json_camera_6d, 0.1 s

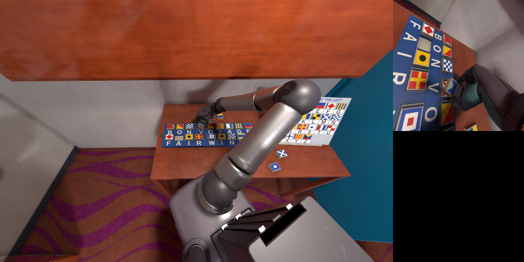R 43 -64 882, 6 50 86, -89 -37 28, 24, tips 15 20 124, 15 72 125, 6 45 63, -10 42 56, -22 42 51. Base. Camera 747, 0 -59 -81
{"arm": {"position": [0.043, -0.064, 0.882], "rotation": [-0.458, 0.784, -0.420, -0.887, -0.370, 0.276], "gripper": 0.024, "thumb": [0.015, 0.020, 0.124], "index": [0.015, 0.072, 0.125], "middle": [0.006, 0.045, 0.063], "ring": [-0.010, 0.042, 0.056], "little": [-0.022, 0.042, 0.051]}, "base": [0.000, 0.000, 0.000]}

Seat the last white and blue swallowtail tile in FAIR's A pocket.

{"arm": {"position": [-0.002, -0.039, 0.858], "rotation": [-0.034, 0.862, -0.505, -0.999, -0.030, 0.016], "gripper": 0.008, "thumb": [0.016, 0.032, 0.122], "index": [0.017, 0.059, 0.123], "middle": [0.006, 0.045, 0.063], "ring": [-0.011, 0.042, 0.057], "little": [-0.021, 0.042, 0.050]}, "base": [0.000, 0.000, 0.000]}
